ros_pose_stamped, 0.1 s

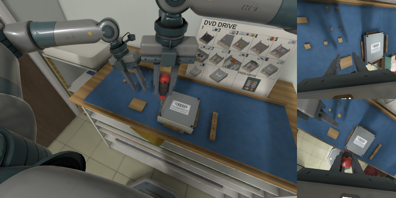R 415 101 202, -1 -1 -100, 33 -94 1, 32. L 506 238 79, -1 -40 -92, -2 -92 40, 50. Camera 126 32 509, 59 25 -77, 39 -92 0
right_pose: {position: {x: 0.4146, y: 0.1015, z: 0.2017}, orientation: {x: 0.986, y: 0.167, z: -0.006, w: 0.004}}
right_gripper: {position: 0.0323}
left_pose: {position: {x: 0.5060, y: 0.2383, z: 0.0786}, orientation: {x: 0.979, y: -0.012, z: -0.002, w: 0.205}}
left_gripper: {position: 0.0502}

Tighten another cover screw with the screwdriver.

right_pose: {position: {x: 0.4155, y: 0.1002, z: 0.2005}, orientation: {x: 0.873, y: 0.487, z: -0.002, w: 0.006}}
right_gripper: {position: 0.0227}
left_pose: {position: {x: 0.5062, y: 0.2382, z: 0.0787}, orientation: {x: 0.979, y: -0.012, z: -0.002, w: 0.205}}
